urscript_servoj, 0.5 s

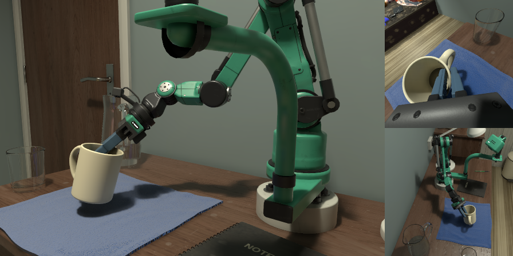R joints -19 15 148 33 50 136, 327 193 113, 47 61 -64, 78 -62 -2, 8. Camera -166 543 248, 60 -79 -15, -80 -60 1
servoj([-0.3314, 0.2608, 2.5811, 0.5813, 0.8781, 2.3681])
rq_move(227)

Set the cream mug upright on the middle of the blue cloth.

servoj([-0.3414, 0.2715, 2.5643, 0.5453, 0.9043, 2.3998])
rq_move(255)
